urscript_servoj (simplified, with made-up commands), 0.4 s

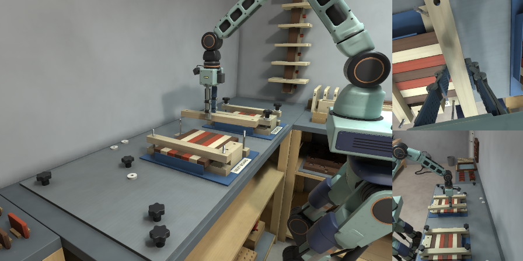R joints -1 32 -1 100 0 49 4, 533 -3 143, 0 0 -100, -8 -100 0, 34. Torso joints 365. Base. Camera 182 914 401, 39 -86 -32, -91 -41 0
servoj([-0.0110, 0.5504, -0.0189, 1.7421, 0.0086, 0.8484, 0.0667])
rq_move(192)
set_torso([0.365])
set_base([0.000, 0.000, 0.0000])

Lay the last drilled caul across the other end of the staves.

servoj([-0.1042, 0.5590, -0.0205, 1.6768, 0.0148, 0.9031, 0.2118])
rq_move(255)
